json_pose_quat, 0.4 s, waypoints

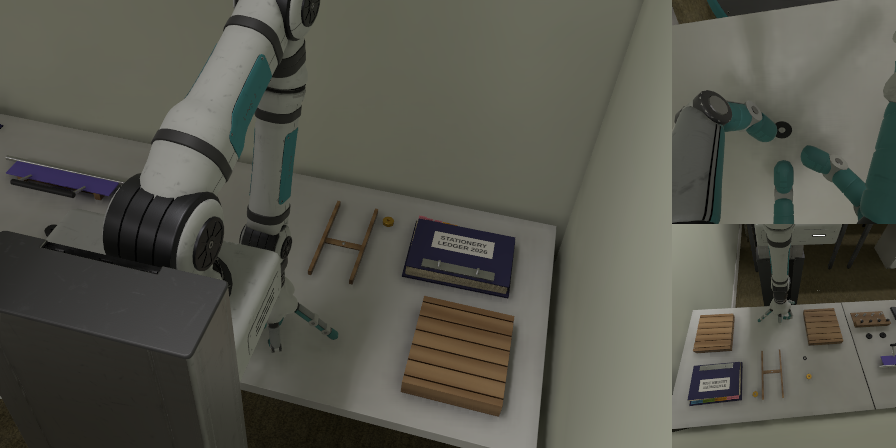R 304 -29 26, 0 0 -100, 88 48 0, 31, tips 0 -24 133, 112 -36 129, 14 18 133, -14 19 133, -113 -37 129. Base. Camera -487 -351 1135, 70 18 -69, 27 -96 2
{"arm": {"position": [0.304, -0.029, 0.026], "rotation": [0.001, -0.512, -0.859, -0.001], "gripper": 0.031, "thumb": [0.000, -0.024, 0.133], "index": [0.112, -0.036, 0.129], "middle": [0.014, 0.018, 0.133], "ring": [-0.014, 0.019, 0.133], "little": [-0.113, -0.037, 0.129]}, "base": [0.000, 0.000, 0.000]}

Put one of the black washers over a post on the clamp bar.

{"arm": {"position": [0.304, -0.029, -0.004], "gripper": 0.030, "thumb": [0.000, -0.023, 0.133], "index": [0.113, -0.036, 0.129], "ring": [-0.014, 0.018, 0.133], "little": [-0.112, -0.037, 0.129]}}
